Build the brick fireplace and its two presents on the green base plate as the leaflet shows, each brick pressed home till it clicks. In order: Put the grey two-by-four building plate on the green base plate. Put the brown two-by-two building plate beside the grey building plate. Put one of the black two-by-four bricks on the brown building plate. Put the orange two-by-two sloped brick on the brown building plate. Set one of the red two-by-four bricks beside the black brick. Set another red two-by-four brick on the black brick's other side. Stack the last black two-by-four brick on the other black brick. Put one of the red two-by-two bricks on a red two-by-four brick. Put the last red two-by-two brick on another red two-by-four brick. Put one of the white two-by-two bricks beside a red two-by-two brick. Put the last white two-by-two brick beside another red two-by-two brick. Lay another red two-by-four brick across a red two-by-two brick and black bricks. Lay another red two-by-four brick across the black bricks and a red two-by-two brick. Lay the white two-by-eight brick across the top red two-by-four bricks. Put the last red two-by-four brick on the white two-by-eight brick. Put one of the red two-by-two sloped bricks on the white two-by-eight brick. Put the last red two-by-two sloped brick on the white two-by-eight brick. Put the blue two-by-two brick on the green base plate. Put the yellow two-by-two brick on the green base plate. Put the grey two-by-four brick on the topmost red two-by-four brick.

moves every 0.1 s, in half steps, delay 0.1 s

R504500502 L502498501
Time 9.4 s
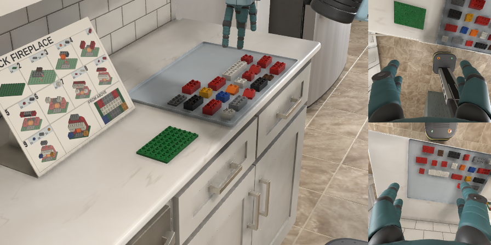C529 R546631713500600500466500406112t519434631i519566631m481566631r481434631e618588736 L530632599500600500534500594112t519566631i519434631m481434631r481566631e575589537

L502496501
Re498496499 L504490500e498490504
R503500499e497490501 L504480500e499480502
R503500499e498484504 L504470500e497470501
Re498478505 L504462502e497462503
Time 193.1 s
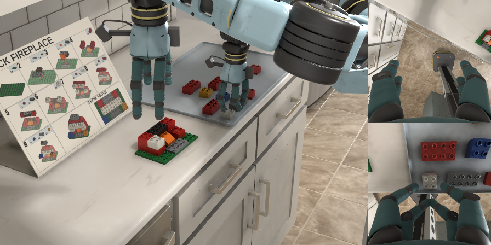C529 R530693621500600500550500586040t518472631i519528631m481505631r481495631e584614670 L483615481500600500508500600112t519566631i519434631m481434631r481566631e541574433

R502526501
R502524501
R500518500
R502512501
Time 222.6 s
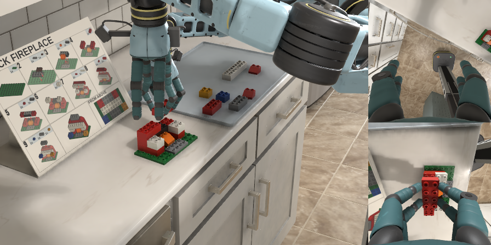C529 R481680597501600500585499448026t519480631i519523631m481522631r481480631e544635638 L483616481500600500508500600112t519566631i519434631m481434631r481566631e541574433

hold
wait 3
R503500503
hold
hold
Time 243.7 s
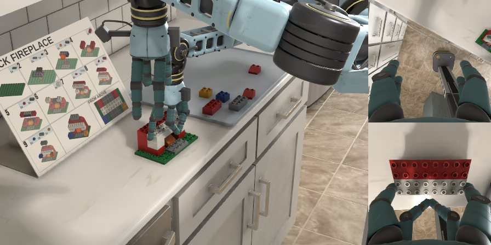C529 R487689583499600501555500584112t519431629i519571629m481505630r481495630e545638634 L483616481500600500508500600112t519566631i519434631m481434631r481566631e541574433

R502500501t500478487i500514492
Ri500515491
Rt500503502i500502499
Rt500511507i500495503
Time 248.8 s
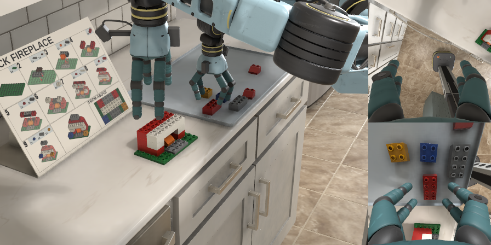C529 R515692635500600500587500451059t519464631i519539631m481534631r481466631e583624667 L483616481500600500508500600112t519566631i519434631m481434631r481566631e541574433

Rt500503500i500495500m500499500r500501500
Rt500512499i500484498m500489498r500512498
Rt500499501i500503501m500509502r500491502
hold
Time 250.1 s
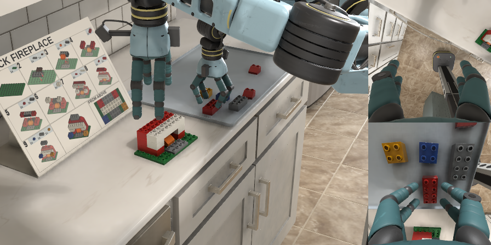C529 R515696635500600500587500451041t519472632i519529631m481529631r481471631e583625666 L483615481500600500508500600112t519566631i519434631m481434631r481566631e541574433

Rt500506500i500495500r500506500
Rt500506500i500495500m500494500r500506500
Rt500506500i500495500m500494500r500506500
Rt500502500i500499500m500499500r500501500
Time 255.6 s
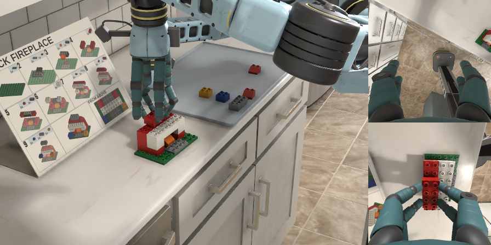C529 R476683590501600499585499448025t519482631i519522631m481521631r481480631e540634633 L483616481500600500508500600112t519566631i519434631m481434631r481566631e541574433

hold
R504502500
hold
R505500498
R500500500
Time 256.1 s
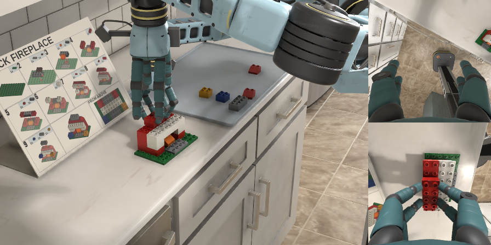C529 R476683590500600499585499448025t519482631i519522631m481521631r481480631e540634633 L483616481500600500508500600112t519566631i519434631m481434631r481566631e541574433

R497500503
R498500505
R503500508
R505502504
R506506501
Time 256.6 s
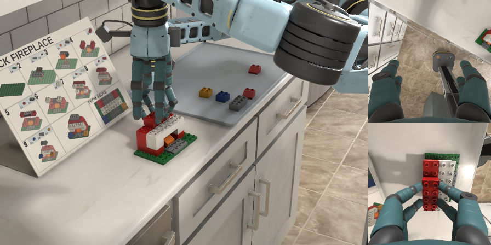C529 R476683590500600499585499448025t519482631i519522631m481521631r481480631e540634633 L483616481500600500508500600112t519566631i519434631m481434631r481566631e541574433

R505520498
R504532500
R504532500
hold
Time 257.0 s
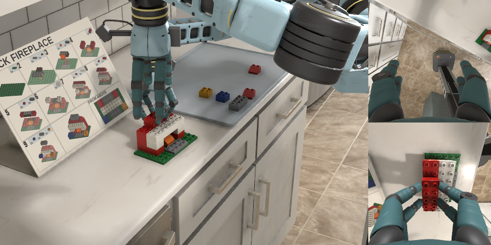C529 R476684590499600499585500448024t519481630i519522630m481521631r481480631e540634633 L483615481500600500508500600112t519566631i519434631m481434631r481566631e541573433

R502514501
R502502501
R502500501
hold
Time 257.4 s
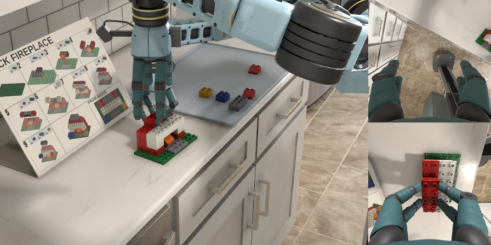C529 R476684590500600499585500448025t519481630i519522630m481520630r481480631e540634632 L483616481500600500508500600112t519566631i519434631m481434631r481566631e541574434

hold
R504500500
hold
hold
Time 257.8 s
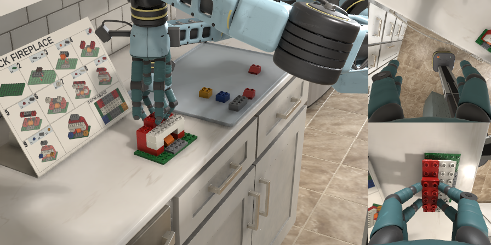C529 R476684590500600499585500448025t519481630i519522630m481520630r481480631e540634633 L483616481500600500508500600112t519566631i519434631m481434631r481566631e541574433

R504498502t500514495i500479492m500479492r500521492
R504496502t500499500i500499500m500499500r500499500
Rt500498500i500502500m500502500r500498500
R502492501t500496500i500504500m500504500r500496500
R502482501t500490500i500510500m500510500r500490500
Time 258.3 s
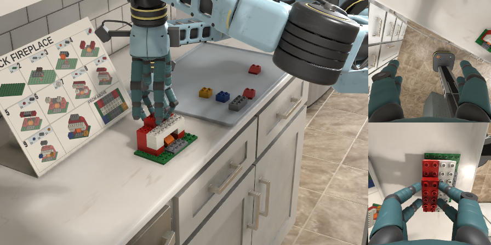C529 R476684590500600499585499448029t519479631i519523631m481522631r481477631e540634633 L483616481500600500508500600112t519566631i519434631m481434631r481566631e541574433

R504470502t500487500i500512500m500512500r500488500
R507454505t500491500i500507500m500508500r500492500
R511442514
R529442539
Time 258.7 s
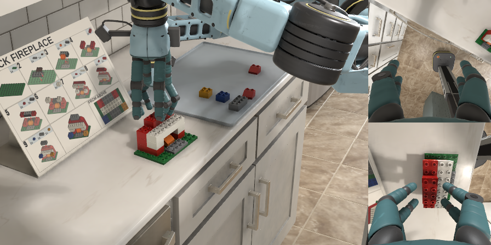C529 R476680590500600499585500448050t519467631i519533631m481532631r481467631e540633634 L483616481500600500508500600112t519566631i519434631m481434631r481566631e541574433

R548452569
R569466601e560476597
R585476623
R594486634501498498500
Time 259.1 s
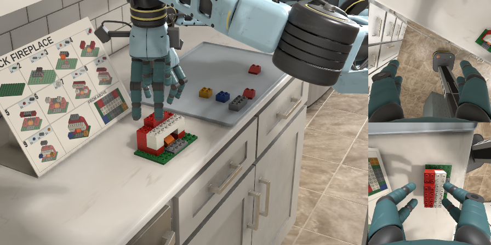C529 R482671600499600499585500448051t519466631i519534631m481533631r481467631e545630644 L483616481501600500508500600112t519566631i519434631m481434631r481566631e541574433

R597492637
R597496637
R597500637
R597502637
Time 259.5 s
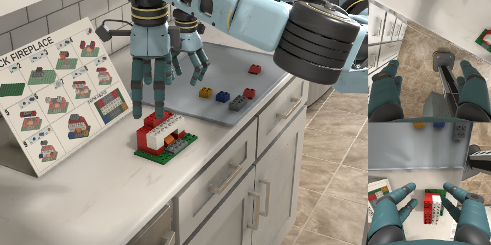C529 R498669622499600499586500449051t519466631i519534631m481533631r481467631e564622662 L483615481500600500508500600112t519566631i519434631m481434631r481566631e541574433

R597502637501498498500
R597504637
R598506635
R596508634501498498500
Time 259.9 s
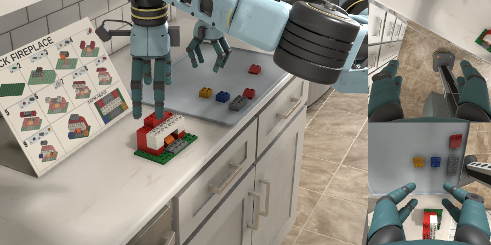C529 R514670646499600499586500449051t519466631i519534631m481533631r481467631e585600673 L483615481500600500508500600112t519566631i519434631m481434631r481566631e541574433

R594512634
R593516635
R594524634502500501500
R593532631
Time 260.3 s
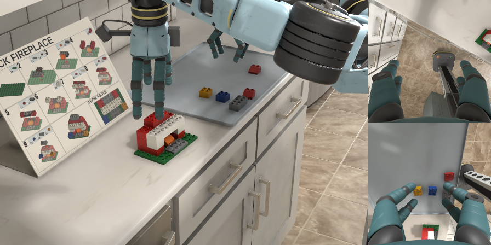C529 R530673668500600499587499450051t519466631i519534631m481533631r481467631e594576671 L483616481500600500508500600112t519566631i519434631m481434631r481566631e541574433

R589542625
R578552609
R565560590
R547566562
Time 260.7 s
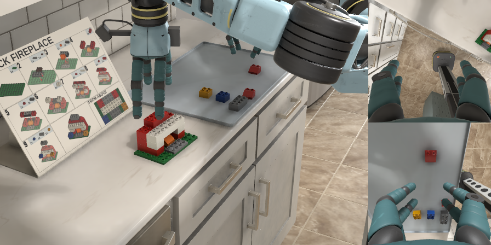C529 R545680690499600499587500450051t519466631i519534631m481533631r481467631e598572670 L483615481500600500508500600112t519566631i519434631m481434631r481566631e541574433

R529564537
R517552516
R507536503
R503520499
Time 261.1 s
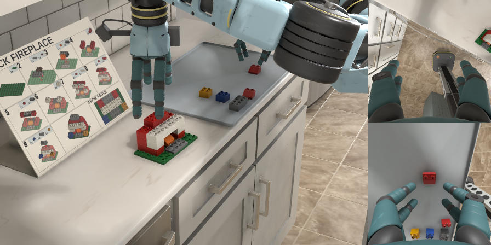C529 R551690699499600499587500450051t519466631i519534631m481533631r481467631e596579672 L483615482500600500508500600112t519566631i519434631m481434631r481566631e541574434

hold
hold
hold
hold
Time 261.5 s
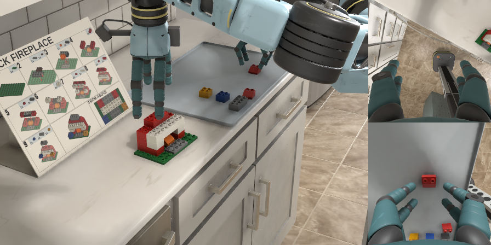C529 R551693699500600500587500450051t519466631i519534631m481533631r481467631e596581672 L483615482500600500508500600112t519566631i519434631m481434631r481566631e541574434

hold
R502498496
R501498494
hold
R502498496
hold
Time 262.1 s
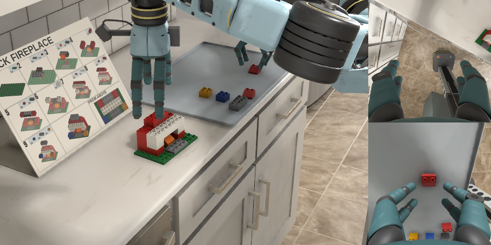C529 R551693699500600500587500450051t519466631i519534631m481533631r481467631e595581672 L483615482500600500508500600112t519566631i519434631m481434631r481566631e541574434

hold
Rt499501500i500499500m500490500r500510500
Rm500493502r500507502
Rm500493502r500507502
Rm500493501r500507501
Rm500491500r500509500
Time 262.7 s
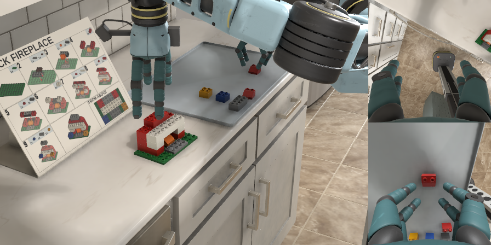C529 R551693699500600500587500450050t518467631i519533631m481525633r481475633e595581672 L483615482500600500508500600112t519566631i519434631m481434631r481566631e541574434

Rm500490499r500510499
Rm500490499r500510499
Rm500490499r500510499
Rm500492499r500509499
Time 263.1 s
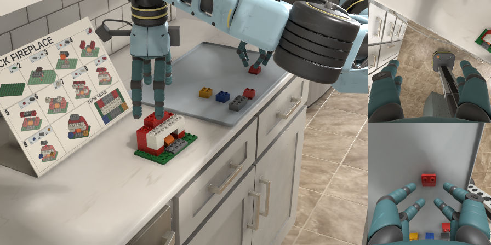C529 R551693699500600500587500450050t518467631i519533631m481515632r481485632e595581672 L483615482500600500508500600112t519566631i519434631m481434631r481566631e541574434

hold
hold
hold
R502512501500498500500t500505500i500495500m500495500r500504500
R501524503r500504500
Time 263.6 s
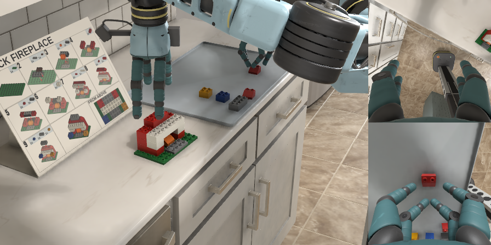C529 R551693699500600500587500450050t518467631i519533631m481509631r481492631e595581672 L483615482500600500508500600112t519566631i519434631m481434631r481566631e541574434

R501534503i500495500
R500532500t500504500i500495500
R501522498t500504500i500495500
Rt500504500i500495500
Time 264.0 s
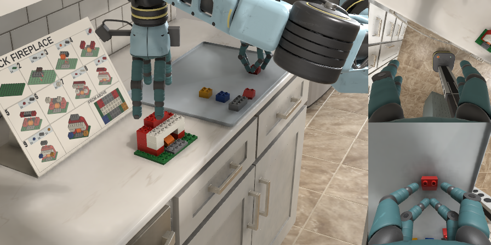C529 R551698699500600499587500451039t518472631i519528631m481507632r481493632e594585673 L483615482500600500508500600112t519566631i519434631m481434631r481566631e541574434

Rt500504500i500495500
Rt500504500i500495500
Rt500504500i500495500
Rt500501500i500497500m500494498r500506498
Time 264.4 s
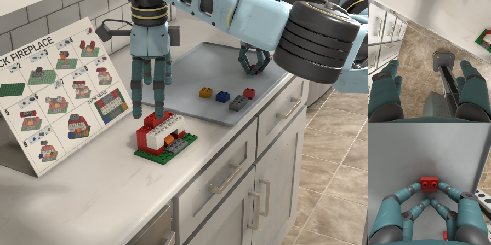C529 R551699699500600500587500451029t518477631i519523631m481507632r481493632e594586673 L483615481500600500508500600112t519566631i519434631m481434631r481566631e541574433

Rt500505498i500490497m500488494r500513494
Rt500510496i500484494m500482490r500519490
Rt500511496i500482493m500480489r500520489
Rt500511497
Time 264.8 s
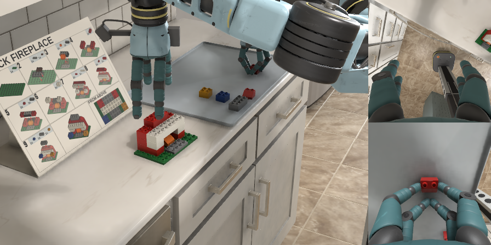C529 R551699699500600500587500451026t518478630i519521631m481505631r481495632e594586673 L483615482500600500508500600112t519566631i519434631m481434631r481566631e541574434

hold
hold
R503486499
R501472498
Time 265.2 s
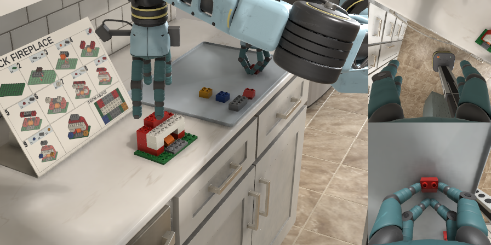C529 R551699699500600500587500451026t518478630i519521631m481505631r481495632e594586673 L483615482500600500508500600112t519566631i519434631m481434631r481566631e541574434

R496446489
R485426474
R467412446
R448412416
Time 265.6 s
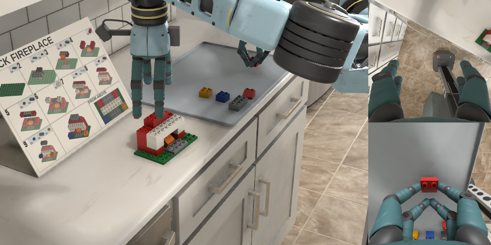C529 R549690697499600500587501451026t518479630i519521631m481505631r481495632e595580672 L483615482500600500508500600112t519566631i519434631m481434631r481566631e541574434

R433422394e506472492
R425436379498502499500
R418450374
R415462371
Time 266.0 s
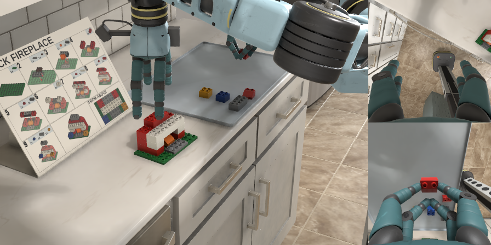C529 R536676677500600500587500450026t518479630i519521631m481505631r481495632e596574670 L483616481500600500508500600112t519566631i519434631m481434631r481566631e541574434

R414470368500502500500
R414476368
R414480368500502500500
R412482367
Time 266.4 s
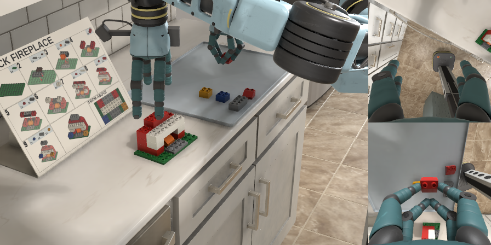C529 R521672654501600501586500450026t518479630i519521631m481505631r481495632e589589674 L483615481500600500508500600112t519566631i519434631m481434631r481566631e541574434

R412486367499504502500
R413488365499504502500e394666453
R411490364e379636433
R412492363500502500500
